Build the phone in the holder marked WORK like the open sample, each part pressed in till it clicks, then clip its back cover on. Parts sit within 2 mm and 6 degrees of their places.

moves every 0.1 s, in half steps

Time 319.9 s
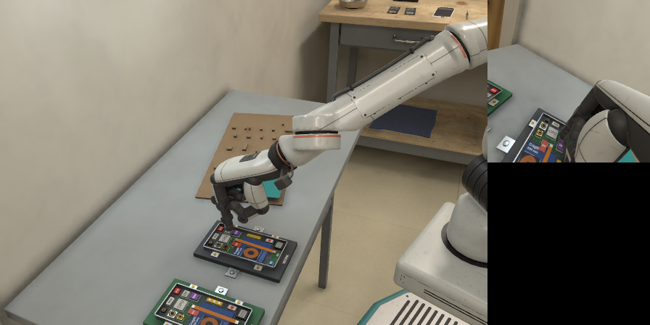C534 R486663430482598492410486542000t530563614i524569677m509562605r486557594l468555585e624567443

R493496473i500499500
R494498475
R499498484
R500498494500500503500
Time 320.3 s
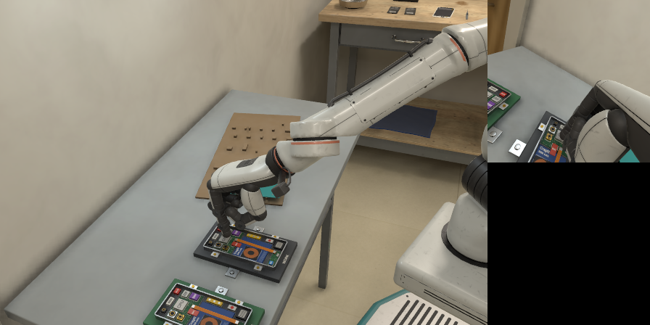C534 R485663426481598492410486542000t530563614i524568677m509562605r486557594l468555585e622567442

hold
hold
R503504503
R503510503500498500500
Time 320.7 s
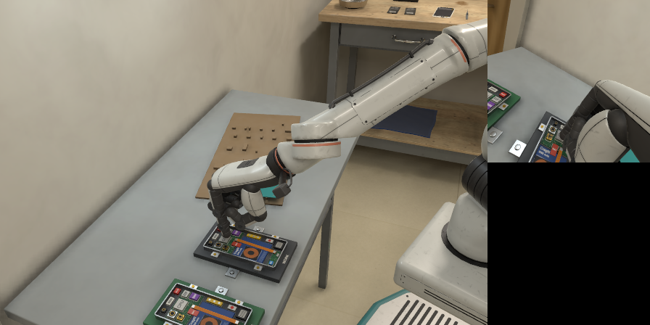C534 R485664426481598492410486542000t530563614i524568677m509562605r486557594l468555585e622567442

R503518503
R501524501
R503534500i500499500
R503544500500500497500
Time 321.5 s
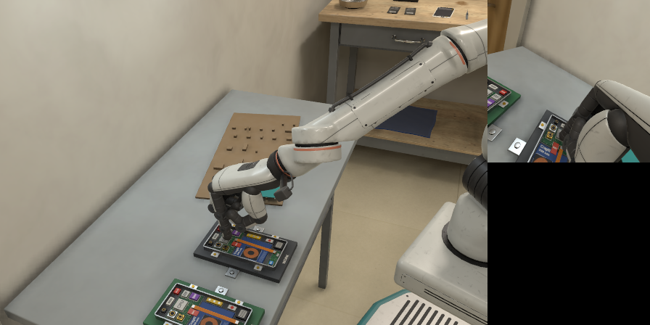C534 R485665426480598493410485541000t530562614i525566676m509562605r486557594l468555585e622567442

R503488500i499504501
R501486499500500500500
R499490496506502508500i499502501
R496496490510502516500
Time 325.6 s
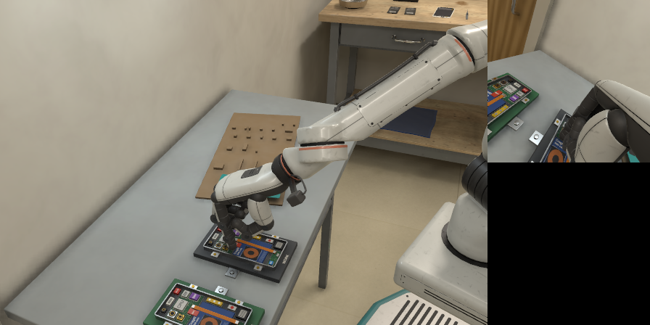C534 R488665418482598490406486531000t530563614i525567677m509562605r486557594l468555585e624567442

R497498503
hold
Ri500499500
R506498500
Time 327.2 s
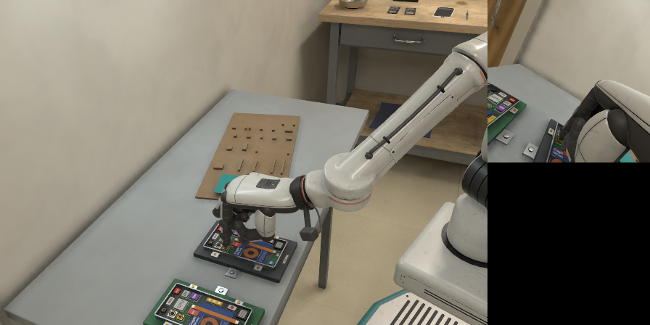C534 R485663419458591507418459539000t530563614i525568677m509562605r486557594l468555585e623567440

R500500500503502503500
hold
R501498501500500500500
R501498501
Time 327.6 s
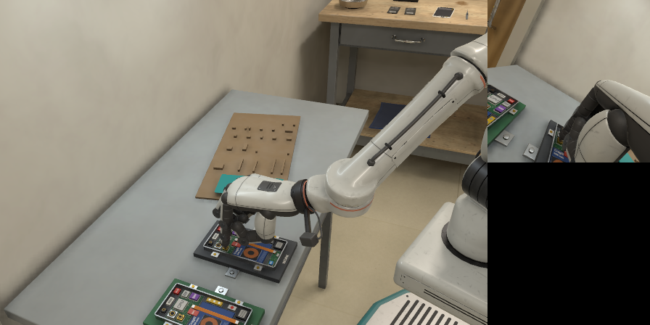C534 R485663419456589509419456539000t530563614i525568677m509562605r486557594l468555585e623567440

hold
R503500503497498494500
R504498501494494489500
R506496503490490484500
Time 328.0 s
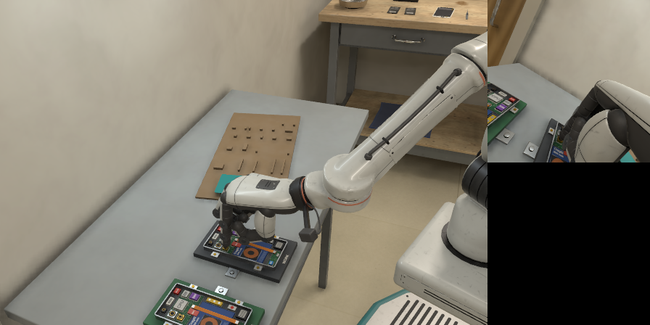C534 R485664419459591506417460539000t530563614i525568677m509562605r486557594l468555585e624567441

R507496501487490479500
R506496503487490479500
R503494500487488479500
R504496501490490482500
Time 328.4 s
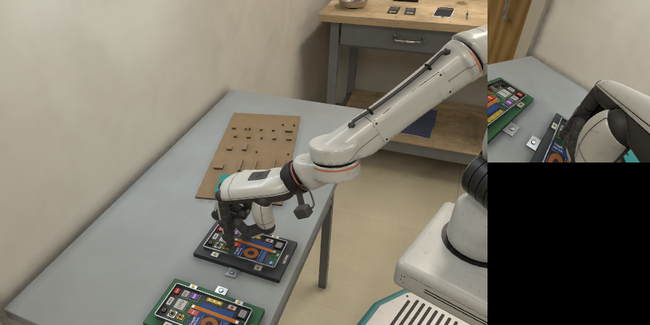C534 R487664418474596495409477534000t530563614i525568677m509562605r486557594l468555585e625566442

R504496501493492484500
R506496500494494489500
hold
R501498501
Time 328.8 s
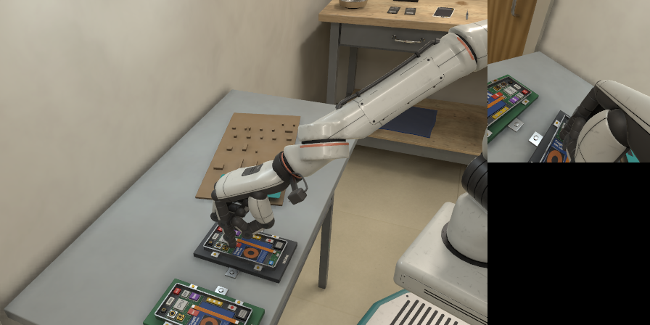C534 R488663418482598490406486531000t530563614i525568677m509562605r486557594l468555585e625566443

hold
hold
R501502501
R503508500501500501500
R503510500
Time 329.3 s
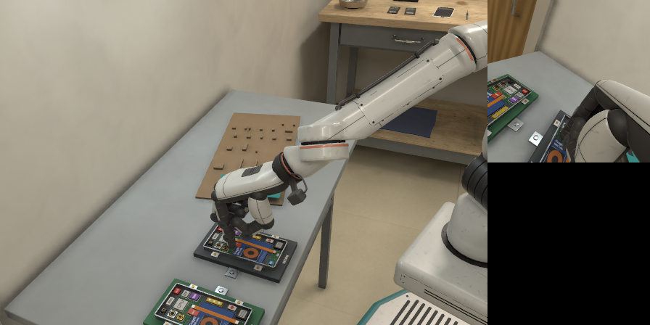C534 R488664418482598490406486531000t530563614i525568677m509562605r486557594l468555585e624566443

R501506501
R500502503
R497500503
R496498504
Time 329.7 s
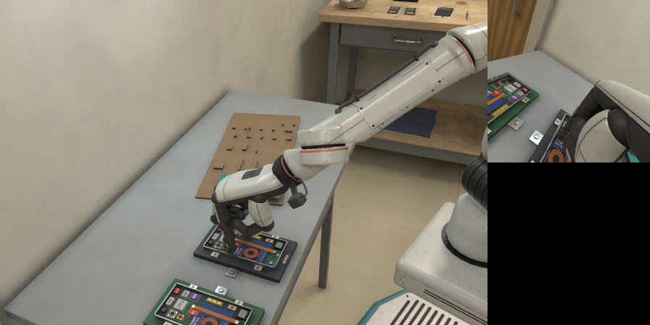C534 R487665418482598491406485531000t530563614i525568677m509562605r486557594l468555585e624567442

R496498504
hold
hold
hold
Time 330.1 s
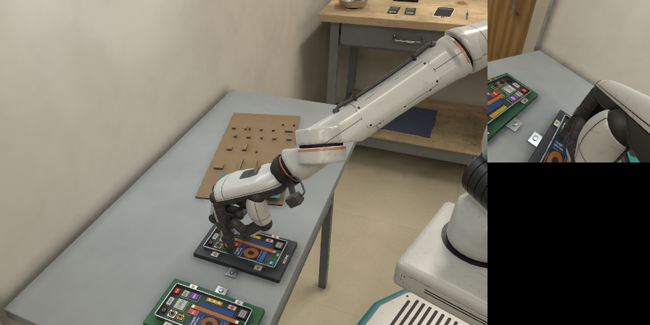C534 R487665419482598491406485531000t530563614i525567677m509562605r486557594l468555585e623567442

R504498499i499502501
R507498499
R506492500
R503488500i500501500
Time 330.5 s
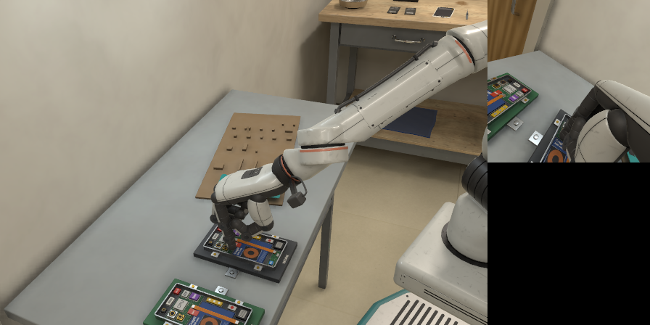C534 R487665418482598491406485531000t530563614i525567677m509562605r486557594l468555585e624567443

R501490501504502504500
R499496501506506511500
R500500500507510516500
R500500500508510520500i500502501
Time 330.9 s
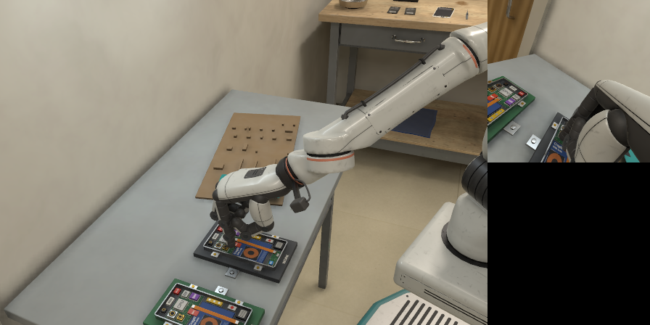C534 R487664419475597495409478534000t530562614i525565676m509562605r486557594l468555585e625566442

R499498499511510523500
R499500499513512524500
R499500499511510520500i499502501
R497500500508508517500
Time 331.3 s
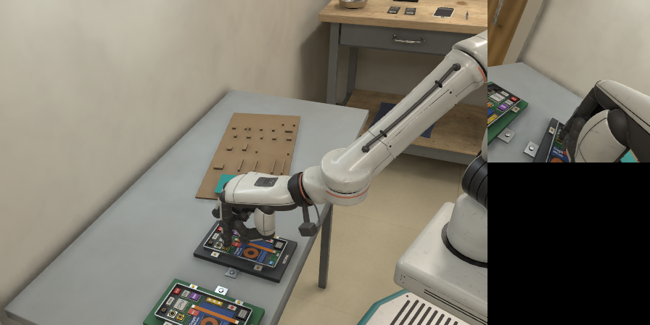C534 R485663419460591506416461538000t530562614i525567677m509562605r486557594l468555585e624567441

R499500501504506510500
hold
hold
R503504503
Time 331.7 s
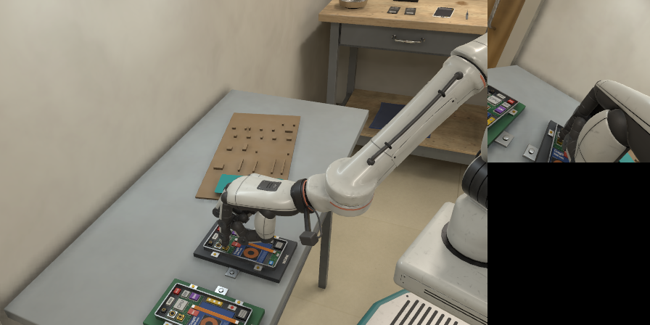C534 R485663419456589509419456540000t530563614i524568677m509562605r486557594l468555585e623567440

R503512503500498500500
R501520501
R501526501
R504536501i500498499
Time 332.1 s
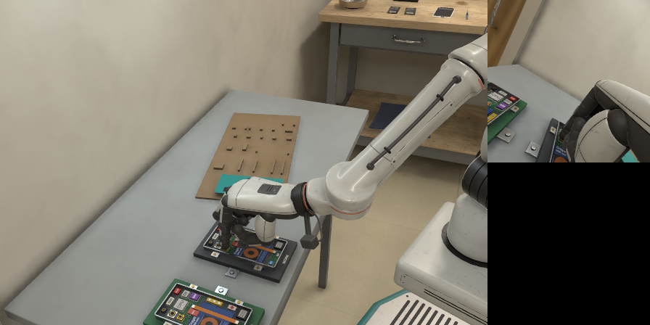C534 R485666419455589508419456539000t530563614i524568677m509562605r486557594l468555585e621567440

R504546501
R503546503
R501542504i500497499
R500516503i501496499
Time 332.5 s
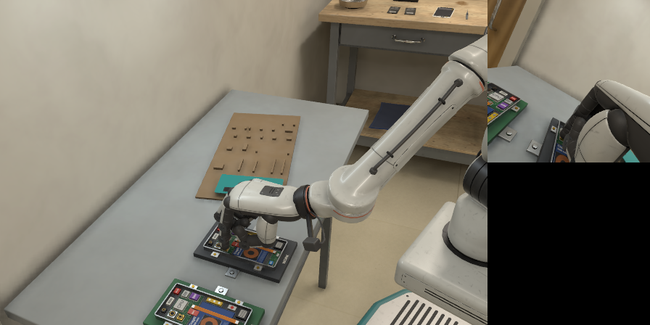C534 R485666419453588508420454539000t530563614i524570677m509562605r486557594l468555585e621567439

R500492503i501495499
R500486503i501493498
R499486504500500497500i500497499
R492488508496500490500i500502501
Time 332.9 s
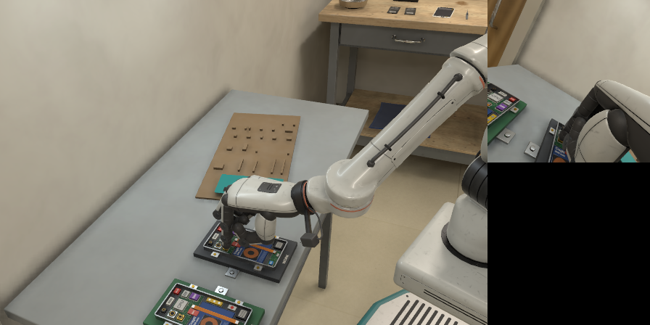C534 R485664419456589508419457539000t530563614i525565676m509562605r486557594l468555585e623567440

R480492514492500483500
R476494516487498479500i500502501
R477494514486498477500
R477492514484498479500
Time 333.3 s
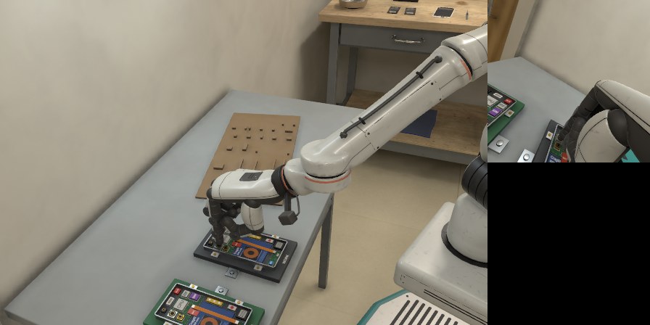C534 R481664421470595500413473541000t530563614i525567677m509562605r486557594l468555585e620567440

R477494514486498480500
R479494513490498484500
R490496504494498492500
R501498501
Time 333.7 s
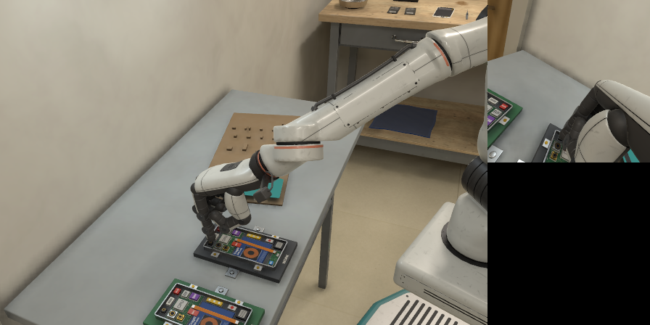C534 R477663423481598493410486542000t530563614i525568677m509562605r486557594l468555585e615568441

hold
hold
R503504503
R504510501500502503500
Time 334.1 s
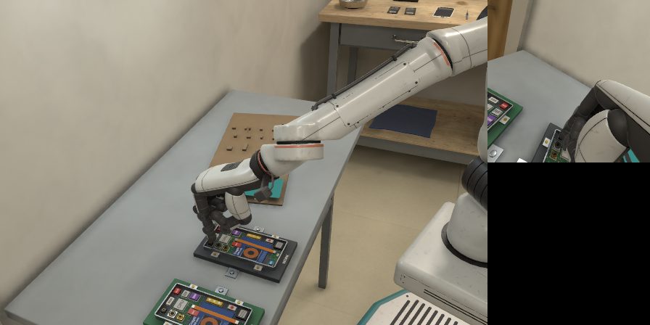C534 R477663423481598492410486542000t530563614i525568677m509562605r486557594l468555585e615568441

R504518501
R503524500
R503532500
R503542500500500497500i499501500
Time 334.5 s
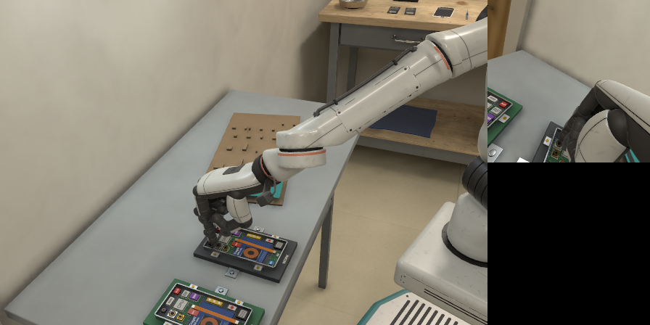C534 R477665423479597492411484542000t530563614i525565676m509562605r486557594l468555585e615568441

R506544500
R506540500i499504501
R506518500
R506496500i499505502
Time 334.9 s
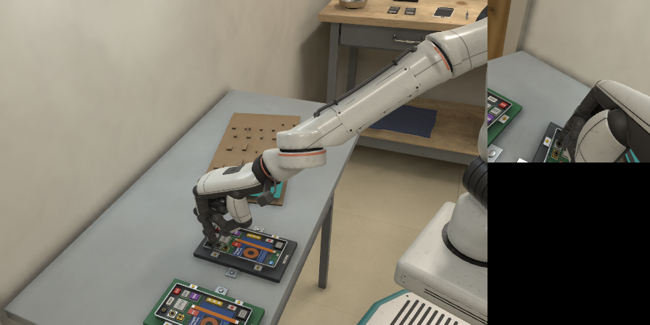C534 R477665423478597492411484542000t530563614i525566676m509562605r486557594l468555585e615568441

R506488500i499505502
R504486501i499504501
R517488500i500498499
R533492499500504497500
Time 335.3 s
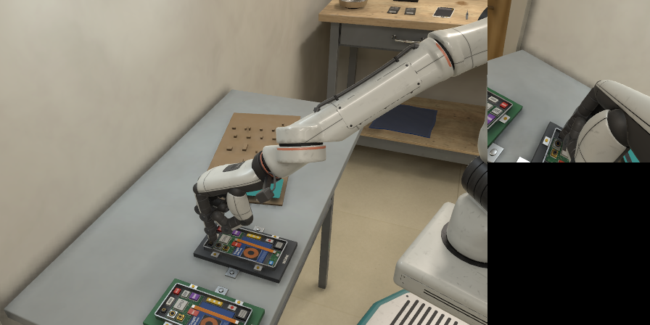C534 R479663423481598492411486542000t530563614i524567677m509562605r486557594l468555585e617568441

R557492497500508494500
R576488494499510493500
R588486494500512492500i500502501
R596484494500516489500
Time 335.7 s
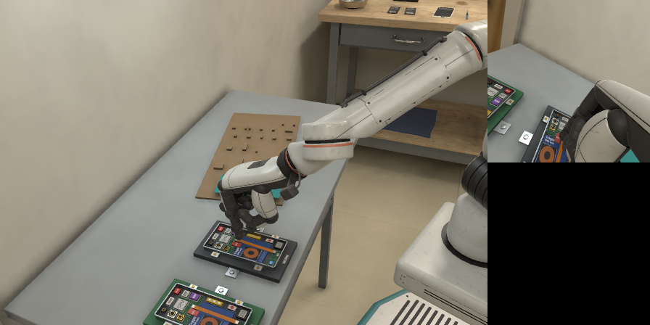C534 R494661422484598493413489549000t530562614i525565676m509562605r486557594l468555585e628566443

R596484494499516487500
R596486494497516486500
R593490494497514486500
R582492494499512487500
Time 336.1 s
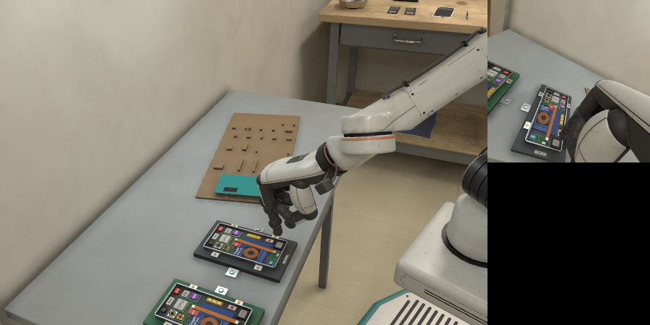C534 R514659421490599493419496559000t530562614i525567676m509562605r486557594l468555585e641566448

R564494496499508490500
R544498499499504493500
R523500500
hold
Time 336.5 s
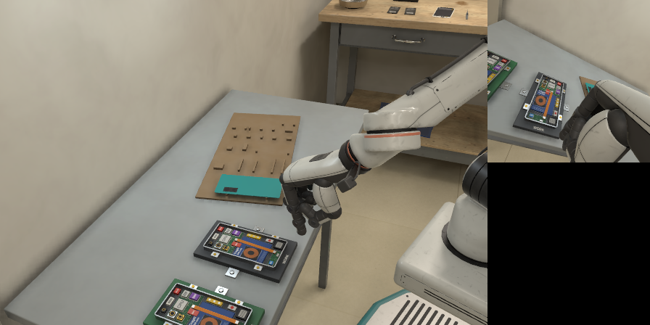C534 R524658420493600493422499562000t530562614i525567676m509562605r486557594l468555585e647567452

hold
hold
Ri499502500
Rt500501508i498513504
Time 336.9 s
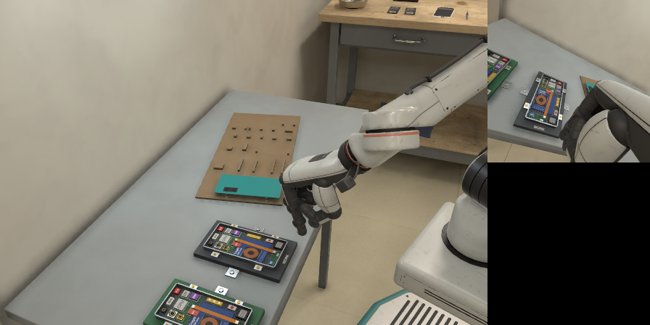C534 R524658420494600493422500562000t530562614i525566676m509562605r486557594l468555585e647567451

Rt497489542i496538507
Rt493456562i494566504
Rt492429551i498565498l501500500
Rt495434521i500541495
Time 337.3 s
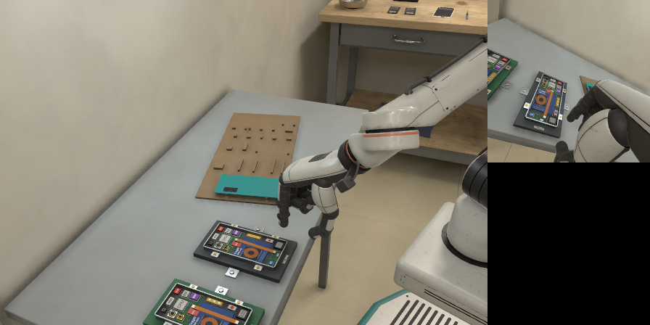C534 R524658420494600493422500562048t524524676i520627681m509562605r486557594l469555585e647567451

Rt499466502i502519496l501500500
Rt500486497i501509497l501500500
Rt499494498
hold
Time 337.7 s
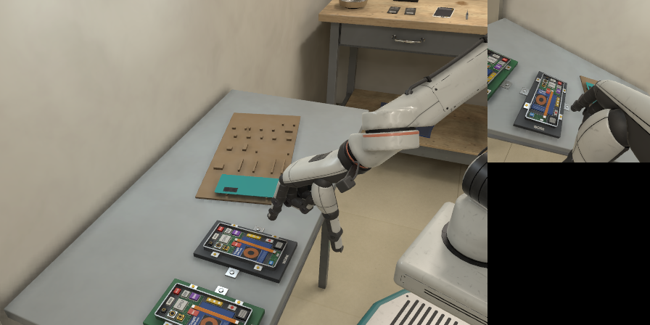C534 R524658420494600493422500562094t522488676i521644677m509562605r486557594l469555585e647567451

Ri500504499
Rt500504501i500499500
R500498506500502500500t500512502i500494501
R497498511500504500500t500517502i500489501
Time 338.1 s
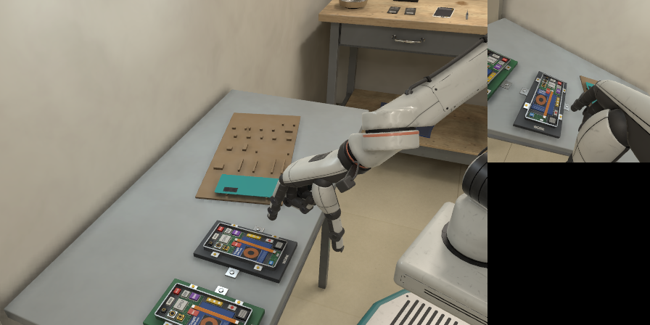C534 R524658420494600493422500562095t521487675i521644677m509562605r486557594l470555585e647567451

R493500518500506500500t500514500i500487500
R489500523500508500500t500511500i500489500
R484498530500512500500t500511500i500489500
R482498535501514501500t500513500i500488500
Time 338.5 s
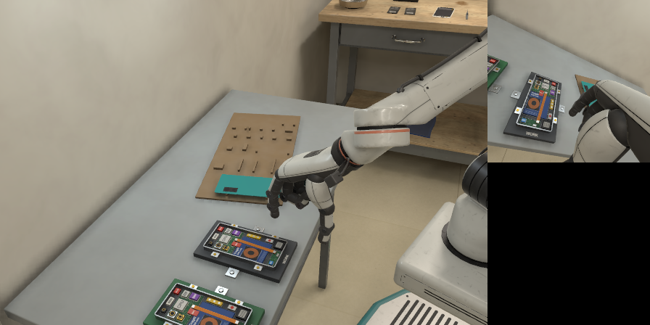C534 R522658425494600493426501567067t521507677i522627678m509562605r486557594l470555585e645567450

R480496542501518501500t500511500i500489500
R479496547500520500500t500509499i500489498
R476496547500522500500t500508495i500488490
R477496545501522501500t500508492i499493495
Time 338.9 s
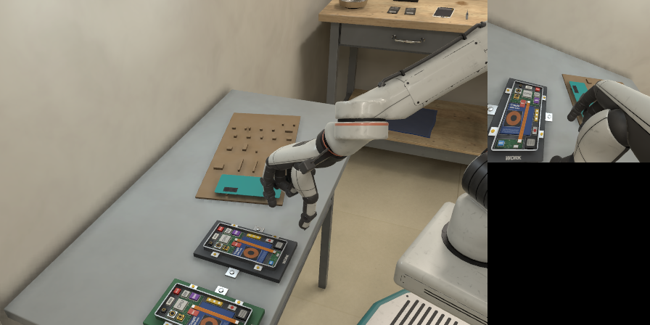C534 R517657433494600493435501576048t522518676i522614677m509562605r486557594l470555585e640566447

R479494544501522501500t501512500i501489501m500500498r500500498l501500498
R480494542501522501500t500497504i500499497m499500500r499500500l501500500
R479496541501522501500t500495504m500500501r500500501
R480496540503522500500m500500501r500500501l500500501
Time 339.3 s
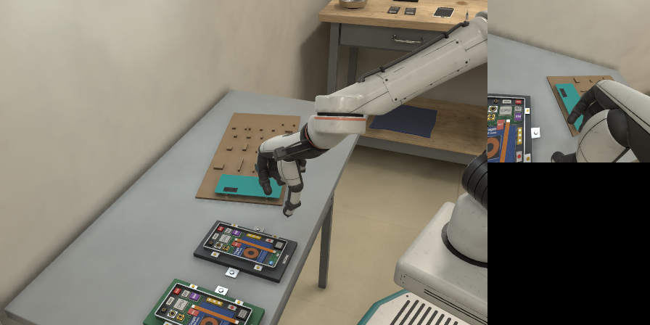C534 R512657443492600495450501587039t522523676i522605670m508562605r486557593l470555584e634566445

R480496540501522499500t500501494
R482496538500520500500t500504491i500501499
R482498538501522501500
R483498537501522501500t500508498i501494498m500500499r500500499l500500499
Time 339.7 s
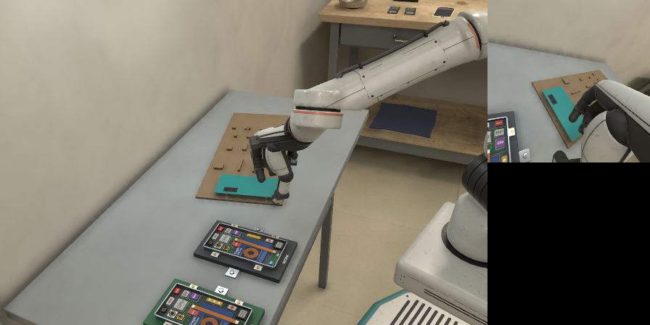C534 R508656451492600496463501593038t522525669i522607668m509562605r486557594l470555585e627566444

R482498535500522500500t499500498i499500500m500501500r500501500l501500500
R482498535500522500500t499499499i499501501m500500501r500501500
R483500534501522501500i499504501m500500501r500500501
R486502534503522500500
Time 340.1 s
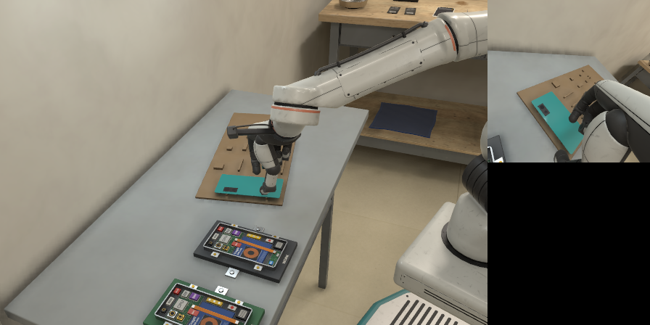C534 R503656458491600497480501598036t521526666i521606668m509562606r486558594l470555584e619567443

R484504533501522499500
R483504531500520500500
R486506531501520501500
R487508530501522501500
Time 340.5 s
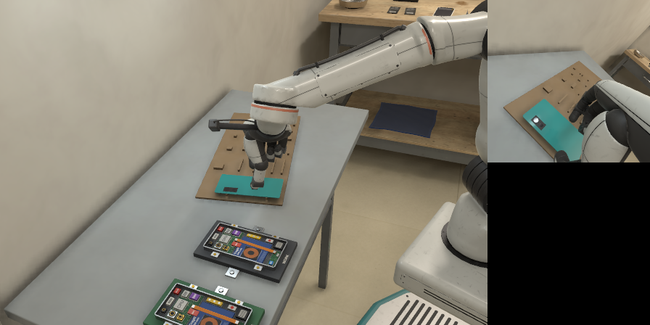C534 R499657466491600499498501600038t521525666i521607668m509562606r486557594l470555585e611569443

R487512527500522500500
R487514524500520500500
R492514520500516500500
R493514516501514501500
